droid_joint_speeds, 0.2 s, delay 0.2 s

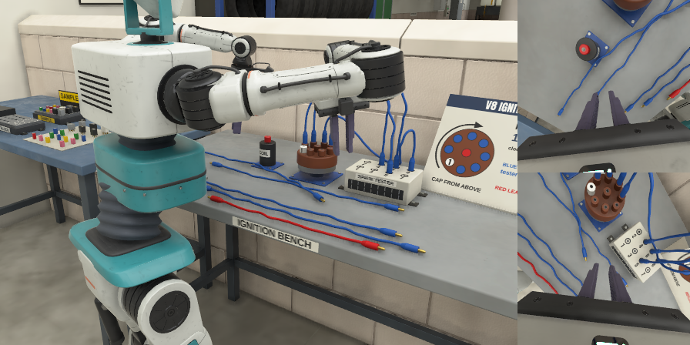R joints 105 49 -99 107 91 -76 -1, 506 -192 161, 25 11 -96, 84 -52 16, 25. L joints 112 38 -110 101 104 -89 29, 450 206 148, -4 14 -99, -51 -86 -10, 25. Torso joints 392. Base. Camera -406 -948 521, 60 73 -34, 77 -64 -1

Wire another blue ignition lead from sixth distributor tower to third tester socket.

[-0.08, -0.93, -0.15, -0.65, 0.14, -0.54, -0.09, 0.81, -0.15, -0.02, -0.19, -0.36, -0.26, -0.39, -1.12, 0.81, 0.000, 0.000, 0.000, 0.00]
